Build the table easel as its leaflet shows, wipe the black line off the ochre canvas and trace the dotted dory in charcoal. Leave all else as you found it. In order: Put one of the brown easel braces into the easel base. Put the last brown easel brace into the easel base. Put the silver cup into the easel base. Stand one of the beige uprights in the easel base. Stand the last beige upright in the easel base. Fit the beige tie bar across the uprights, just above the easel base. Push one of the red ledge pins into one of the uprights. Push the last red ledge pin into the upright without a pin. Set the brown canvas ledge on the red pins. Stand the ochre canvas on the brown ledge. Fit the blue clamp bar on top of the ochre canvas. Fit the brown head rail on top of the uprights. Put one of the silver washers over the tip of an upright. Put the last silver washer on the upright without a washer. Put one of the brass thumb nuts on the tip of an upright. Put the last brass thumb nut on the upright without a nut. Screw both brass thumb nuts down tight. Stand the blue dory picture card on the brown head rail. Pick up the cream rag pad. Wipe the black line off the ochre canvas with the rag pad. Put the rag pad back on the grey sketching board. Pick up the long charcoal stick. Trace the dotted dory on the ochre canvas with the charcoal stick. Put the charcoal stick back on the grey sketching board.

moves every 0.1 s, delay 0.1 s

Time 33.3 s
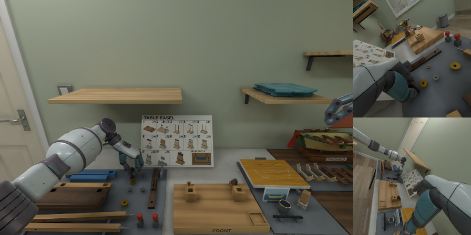C520 R628547352483598512420479556119t521486652i530630654m506630655e671550236 L444631419500600500400500498004t522453653i530429654m506428654e400581314 E500520

L510475495500500499500e493493499
L523481490e493501496
L535488485501500498500e492508495
L543491482
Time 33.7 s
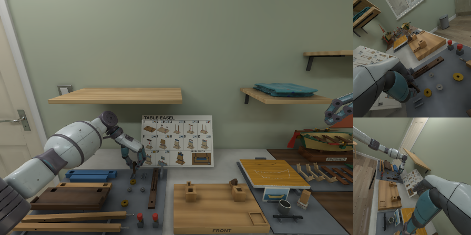C520 R628547352483598512420479556119t521486652i530630654m506630655e671550236 L453623415501600500400501498004t522453653i530429654m506428654e397581313 E500520

L546493480501500498500
L548493479
L548493478501500499500
L548490478e502504500
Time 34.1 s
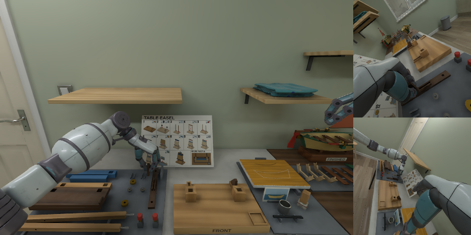C520 R628547352483598512420479556119t521486652i530630654m506630655e671550236 L472620407502600502400502498004t522453653i530429654m506428654e396585311 E500520

L547490478501500500500
L547489479
L548489480500500500500
L548490482
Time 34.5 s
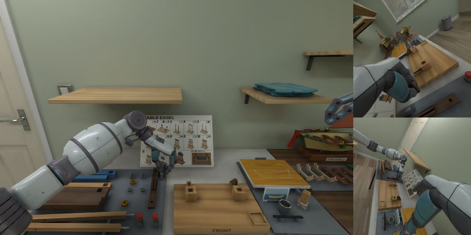C520 R628547352483598512420479556119t521486652i530630654m506630655e671550236 L492615398501600503400501498004t522453653i530429654m506428654e400586313 E500520

L549490484499501501500e522496510
L548491485498501501500e524494511
L545493487e525495511
L530503491498500500500
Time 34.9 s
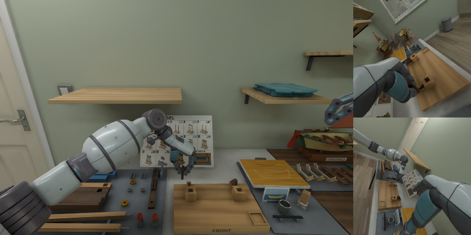C520 R628547352483598512420479556119t521486652i530630654m506630655e671550236 L511612392500600501400500499004t522453653i530429654m506428654e409585317 E500520

L515510496
L504510499
hold
hold
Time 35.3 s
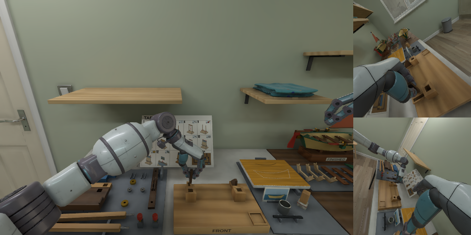C520 R628547352483598512420479556119t521486652i530630654m506630655e671550236 L515615390500600500400500499004t522453653i530429654m506428654e412586317 E500520

hold
hold
hold
hold
Lt505469486m500512494
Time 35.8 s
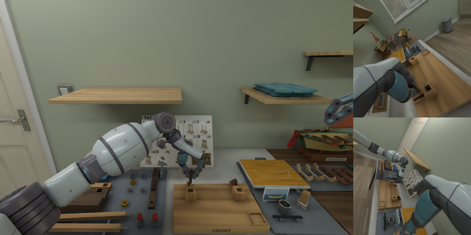C520 R628547352483598512420479556119t521486652i530630654m506630655e671550236 L515615390500600500400500499004t522453653i530429654m506428654e412586317 E500520

hold
hold
L498503500500500497500
L496506501501500495500
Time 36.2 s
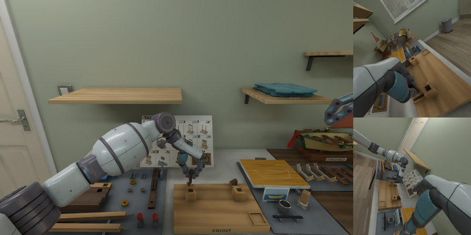C520 R628547352483598512420479556119t521486652i530630654m506630655e671550236 L515615391501600500400501499004t522453653i530429654m505429654e411587317 E500520

L496512500500500496500
L499515500
L501518499500501499500
L501516500
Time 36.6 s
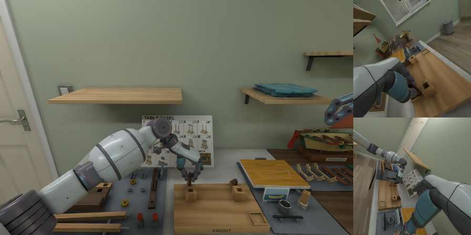C520 R628547352483598512420479556119t521486652i530630654m506630655e671550236 L514621391505600500400505499004t522453653i530429654m505429654e410591315 E500520

L500511500500500500500
hold
hold
hold
hold
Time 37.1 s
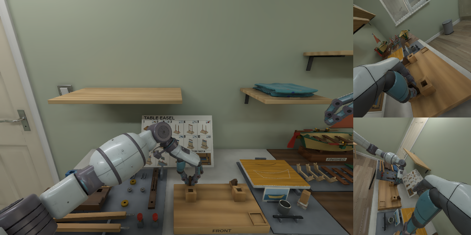C520 R628547352483598512420479556119t521486652i530630654m506630655e671550236 L514624391505600500400505499004t522453653i530429654m505429654e410593314 E500520

L500501500
L500502500499500501500
hold
L500500500
L499502500
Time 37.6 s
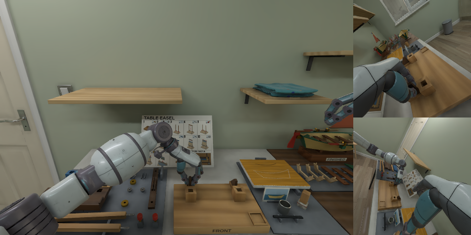C520 R628547352483598512420479556119t521486652i530630654m506630655e671550236 L514624391504600500400504499004t522453653i530429654m505429654e411593315 E500520

L499504500
L500506500
L500505500
L500506500t504469486i499522490
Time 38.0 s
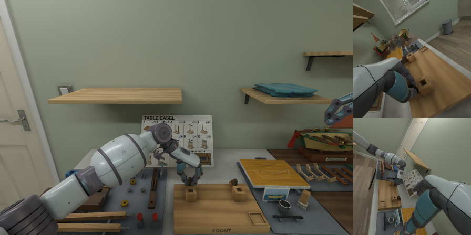C520 R628547352483598512420479556119t521486652i530630654m506630655e671550236 L514625391505600500400505499004t522453653i530429654m505429654e411593314 E500520

L500508500
L500510500
L500512500
L499513501
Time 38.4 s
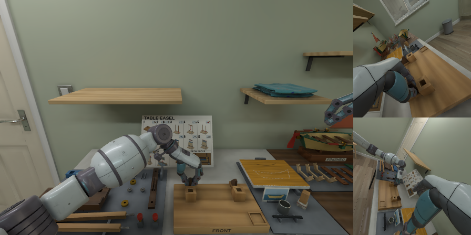C520 R628547352483598512420479556119t521486652i530630654m506630655e671550237 L514626391505600500400505499004t522453652i530429654m505429653e411594315 E500520

L499513501
L499511501499500500500
L499510500
L499509500
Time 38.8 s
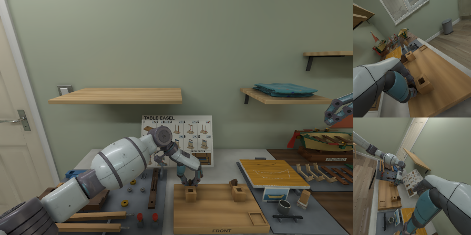C520 R628547352483598512420479556119t521486652i530630654m506630655e671550236 L514628391505600500400505499004t522453652i530429654m505429653e411595314 E500520

hold
hold
hold
L499509501
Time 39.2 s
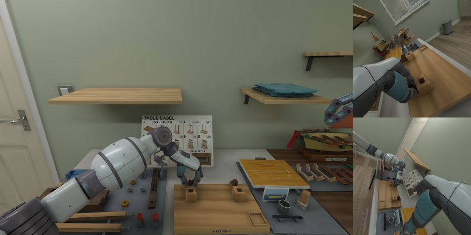C520 R628547352483598512420479556119t521486652i530630654m506630655e671550236 L514628391505600499400505499003t522453652i530429654m505429653e411595314 E500520

hold
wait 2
L499504500
L499501500500500500500t502477491i499517493m501508496e496497500
L499500500t501492498i500506498m500503499
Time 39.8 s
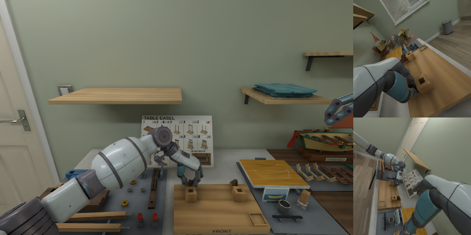C520 R628547352483598512420479556119t521486652i530630654m506630655e671550236 L514628390505600499400505499004t522453652i530429654m505429654e411595314 E500520

Lt500501500i500499500m500499500
hold
Li500499500
Lt500500499m500500499
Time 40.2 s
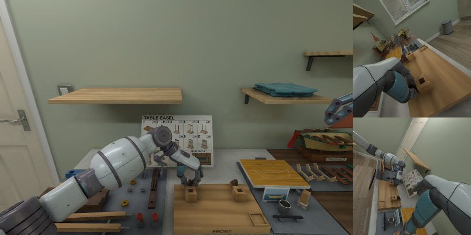C520 R628547352483598512420479556119t521486652i530630654m506630655e671550236 L514628390505600499400505499008t522455653i530427655m505427654e410594314 E500520

Lt500502500i500498500m500497500
Lt500508500i500493500m500493500
Lt500510500i500491499m501491500
Lt500507501i500493500m501495501
Li500498500
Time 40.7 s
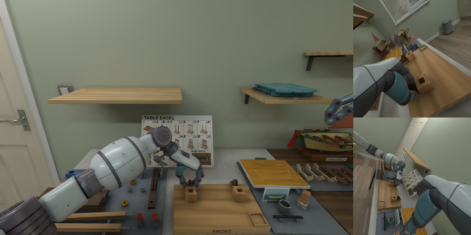C520 R628547352483598512420479556119t521486652i530630654m506630655e671550236 L514628390505600499400505499023t522463653i530420654m505419654e410594314 E500520

Li500501501m500501501
Lm500501500
Li500501500
hold
hold
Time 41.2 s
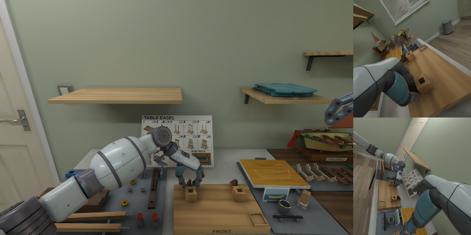C520 R628547352483598512420479556119t521486652i530629654m506630655e671550236 L514628390505600499400505499024t521464654i530420654m506420655e410594314 E500520

hold
Ri501500500
Ri502500500m502500500
Ri503500500m503500500
hold
hold
Ri501500500
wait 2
R497513503500497499500t500503501i500494501m500497500 L500489500
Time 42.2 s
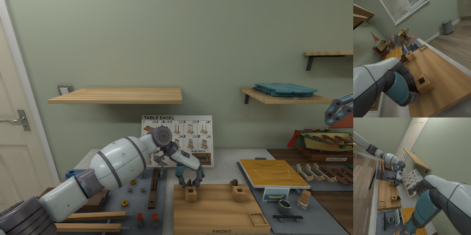C520 R628547352483598512420479556119t521486652i534629654m509630655e671550236 L514628390505600499400505499024t521464654i530420654m506420655e410594314 E500520

R493527507500494498500t500506501i500490501m500493500 L498478500500499500500t500501500i500499500m500499500
R490541511499491497500t500510501i500488500m500490500 L493473498500495500500
R488549513498489497500t500511501i500489500m500489500 L486479494499490501500
R486554513498488496500t500511500i500490500m500489500 L480487490498485501500
